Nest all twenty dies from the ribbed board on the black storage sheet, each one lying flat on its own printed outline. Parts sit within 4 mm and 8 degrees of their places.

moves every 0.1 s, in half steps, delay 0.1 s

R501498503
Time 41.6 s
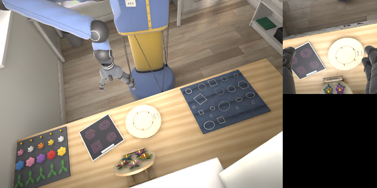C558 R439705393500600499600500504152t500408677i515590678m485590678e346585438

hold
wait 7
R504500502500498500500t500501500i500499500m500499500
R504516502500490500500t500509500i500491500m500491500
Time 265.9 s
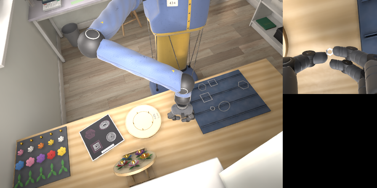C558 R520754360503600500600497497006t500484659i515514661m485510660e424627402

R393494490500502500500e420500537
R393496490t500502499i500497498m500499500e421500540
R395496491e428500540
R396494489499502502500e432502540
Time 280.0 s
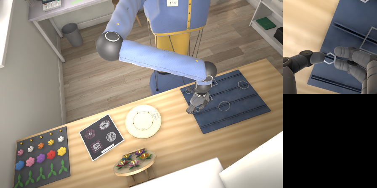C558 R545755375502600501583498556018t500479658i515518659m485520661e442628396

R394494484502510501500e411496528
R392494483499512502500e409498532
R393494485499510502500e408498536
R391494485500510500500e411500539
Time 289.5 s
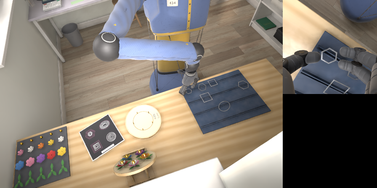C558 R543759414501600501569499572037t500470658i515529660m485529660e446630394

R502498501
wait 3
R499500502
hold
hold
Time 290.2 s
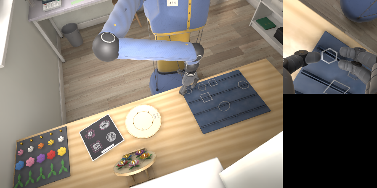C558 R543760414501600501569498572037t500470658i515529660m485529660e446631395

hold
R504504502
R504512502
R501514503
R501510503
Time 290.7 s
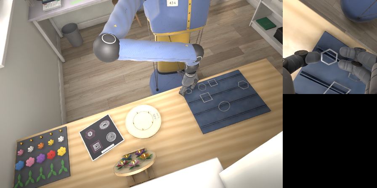C558 R543762414501600501569498572037t500470658i515529660m485529660e446632394

hold
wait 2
R502500501
R502500501501500498500
hold
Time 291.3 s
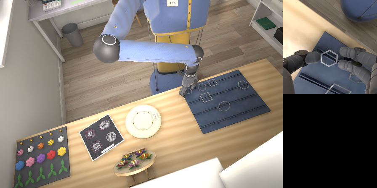C558 R543763414501600501569498572037t500470658i515529660m485529660e446633394

hold
R501500503t500505501i500496501m500496501
Rt500506500m500495500
Ri500495500
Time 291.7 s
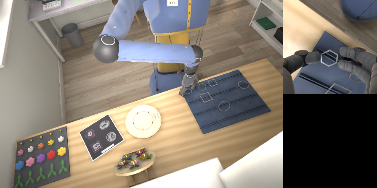C558 R543763414502600502569498572035t500471658i515528660m485529660e445633394

Rt500499500i500499499m500499500
Rt500500499i500500499
hold
Rt500501500i500499500m500498500
R500492500
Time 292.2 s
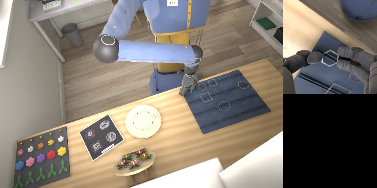C558 R544763414502600502569497572030t500473658i515525660m485526660e445634394

R500484500
R501484503
R501492503t500502499m500498499
hold
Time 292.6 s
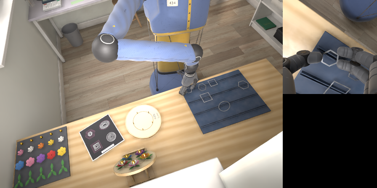C558 R543761414502600502569498572029t500473658i515524660m485526660e445632395

hold
R494488499
R483476495502502501500
R455474482502504501500
R428478470500506500500e415480528
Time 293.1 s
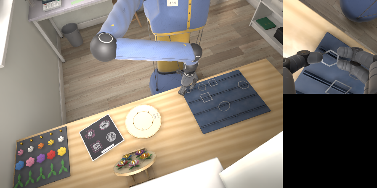C558 R540758413502600502570497572029t500474658i515524660m485526660e439630397

R407484463500510500500e396484537
R400488460500512500500e391492544
R398492459500514500500e393496549
R398492459499514502500e394498552
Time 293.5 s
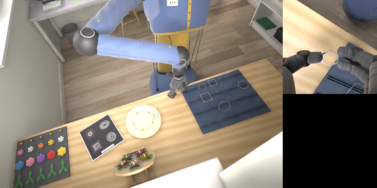C558 R520755405502600502575497567029t500474658i515524660m485526660e417627406

R396492458499516502500e401500555
R396492458499516502500e402500558
R398494459499514502500e411500557
R397494457499514502500e420498559
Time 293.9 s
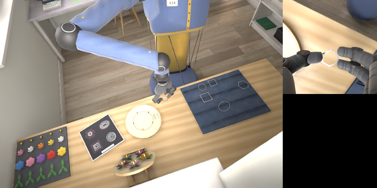C558 R498754396503600502582497558029t500474658i515524660m485526660e397626418

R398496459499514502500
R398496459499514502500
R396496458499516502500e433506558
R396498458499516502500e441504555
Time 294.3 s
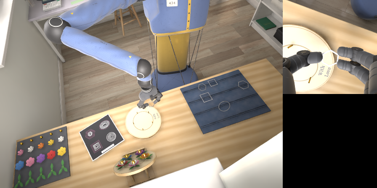C558 R478754388503600502586497550029t500474658i515524660m485526660e385627428

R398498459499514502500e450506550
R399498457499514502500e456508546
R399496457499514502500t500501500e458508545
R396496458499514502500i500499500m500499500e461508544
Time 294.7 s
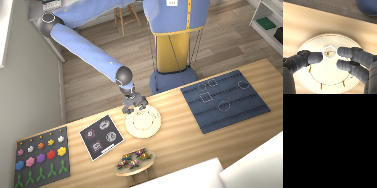C558 R453754378503600501592497539027t500475658i515524660m485525659e372628441

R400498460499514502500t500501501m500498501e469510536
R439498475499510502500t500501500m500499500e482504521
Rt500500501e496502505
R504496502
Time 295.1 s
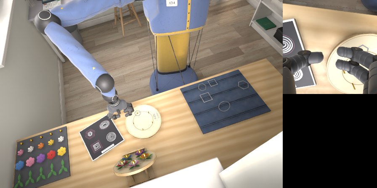C558 R435754371503600501595497531025t500476658i515523659m485523660e368629447

R502496501500500500500t500498500i500502500m500502500
R499496502t500494500i500506501m500506501
R501496503
Rm500504500
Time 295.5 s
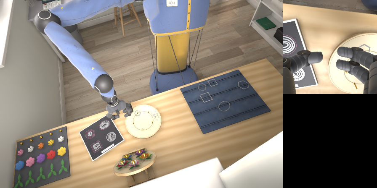C558 R435754371503600501595496531032t500472659i515526660m485526660e367629447

R504494502i500502500
R502492501
R501492503
R501494503
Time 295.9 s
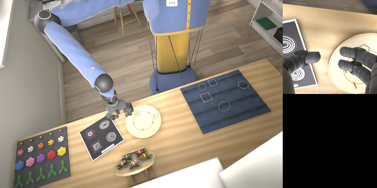C558 R436753371503600501595497531037t500469659i515529660m485529660e367628447

hold
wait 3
R503496503
R503494503
hold
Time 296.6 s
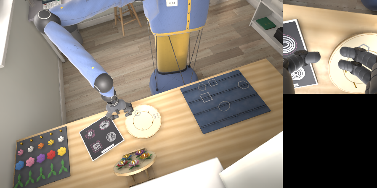C558 R436753371503600501595497531037t500469659i515529660m485529660e367628447

hold
hold
R513498506
R526498511
R546498520499498502500
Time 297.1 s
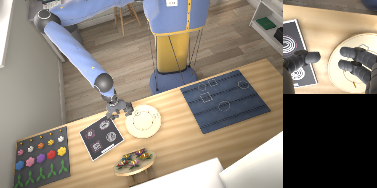C558 R437753371503600501595496531037t500469659i515529660m485529660e368628446

R560498527499496502500
R571498531499492502500e526494470
R570500531499490502500
R563502526499492502500
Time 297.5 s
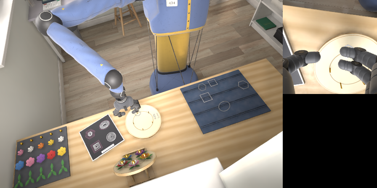C558 R448753376502600501594498534037t500469659i515529660m485529660e371628442

R549508522499494502500
R528510515
R512510507
hold
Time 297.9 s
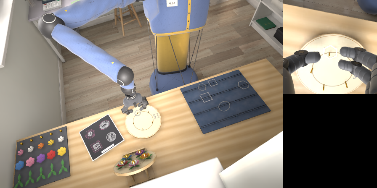C558 R458755380500600500592500539037t500469659i515529660m485529660e376628437

R501500503
hold
hold
R502508501
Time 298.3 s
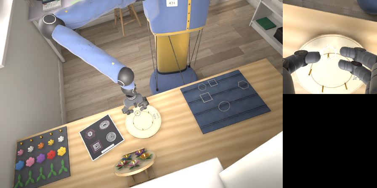C558 R458756380501600501592499538037t500469659i515529660m485529660e376628437

R502518501
R502522501
R502518501
R501516503
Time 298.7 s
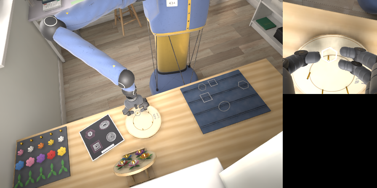C558 R458761380501600501592499538037t500469659i515529660m485529660e377631435

R503514503e498506499
R503510503e501504498
R502506501
hold
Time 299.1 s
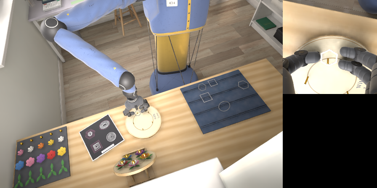C558 R459763380501600501592499538037t500469659i515529660m485529660e377631435

hold
Rt500505500i500496500m500496500
Rt500506500i500495500
Ri500495500m500495500
Rt500499500i500499500m500500501
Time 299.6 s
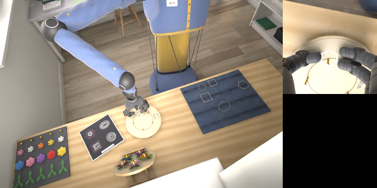C558 R458764380501600501592499538030t500473658i515526660m485526660e377632435

Rt500500499m500499500
hold
Rt500501500i500499500m500498500
R501498503
R501496503
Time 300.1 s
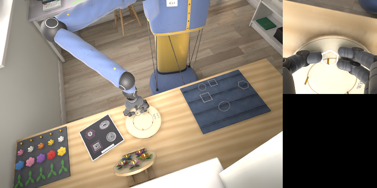C558 R458764380501600500592499538030t500473658i515525660m485526660e377632435

R501490503t500502500
R501482503
Ri500499499m500498499
Rm500497499
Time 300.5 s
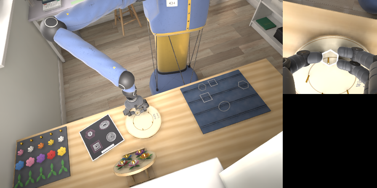C558 R458762380501600500592499538029t500473659i515524660m485526660e377631435

R502496501i500499500
R502496501
R502494501
R503482503
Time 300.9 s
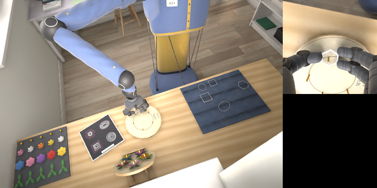C558 R458761380501600501592499538029t500473659i515523660m485526660e377631435

R497468501
R475462491500502500500
R448464479500504500500e476486529
R422476468500508500500e469492536
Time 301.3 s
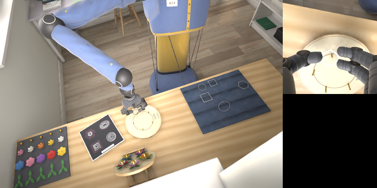C558 R453755378501600500593499537029t500473659i515523660m485526660e373628440

R406486461500512500500e468500538
R397492457500514500500e468506538
R397494457499514502500
R399496457499512502500
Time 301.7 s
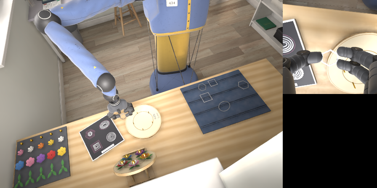C558 R431753369502600501596498529029t500473659i515523660m485526660e367628448

R399498457499512502500
R398498459499514502500e486506518
R400498460499514502500e494500508
R399498457499512502500
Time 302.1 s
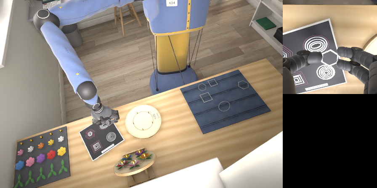C558 R409753360502600501598498519029t500473659i515523660m485526660e364629452

R400502458499512502500
R405512462498514504500
R416522467498514504500
R439530475498510504500e509516484
